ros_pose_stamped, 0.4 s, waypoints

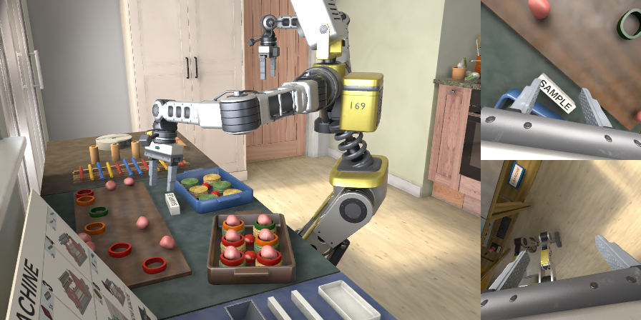R 349 -308 310, 0 0 -100, 0 -100 0, 110. L 416 429 83, 5 16 -99, 96 -29 0, 64. Base. Camera -219 1364 502, 37 -88 -30, -92 -38 -2
right_pose: {position: {x: 0.3492, y: -0.3076, z: 0.3104}, orientation: {x: -1.000, y: 0.000, z: 0.000, w: 0.000}}
right_gripper: {position: 0.1100}
left_pose: {position: {x: 0.4160, y: 0.4293, z: 0.0834}, orientation: {x: -0.799, y: -0.595, z: -0.069, w: 0.051}}
left_gripper: {position: 0.0645}
base: {forward: 0.0000, left: 0.0000, turn_left: 0.000}

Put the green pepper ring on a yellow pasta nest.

right_pose: {position: {x: 0.3492, y: -0.3075, z: 0.3107}, orientation: {x: -1.000, y: 0.000, z: 0.000, w: 0.000}}
left_pose: {position: {x: 0.5408, y: 0.5161, z: 0.0820}, orientation: {x: -0.919, y: -0.385, z: -0.082, w: 0.033}}
